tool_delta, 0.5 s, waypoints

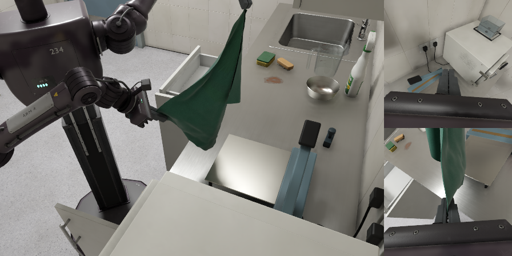R -120 636 720, 61 72 32, 25 20 -95, 2. L 114 292 729, 27 55 -79, -93 -6 -36, 0. Camera 1788, -3 69 72, 100 4 0

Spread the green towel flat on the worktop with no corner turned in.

R516482489490502522498 L466436504534505477501
